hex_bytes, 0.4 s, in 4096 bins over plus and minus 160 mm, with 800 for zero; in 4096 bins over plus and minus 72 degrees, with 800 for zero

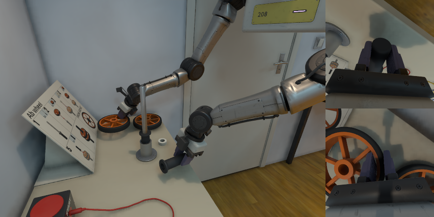R -221 405 836, -53 80 29, 48 0 88, 18. L 65 417 503, -34 94 7, 51 25 -82, 33. Base. Camera 475, -1 40 91, 100 1 0

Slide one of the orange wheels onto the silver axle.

9FC7353DE8AF7D2713FFF6807E64BC94E80E5B7FFF800800800
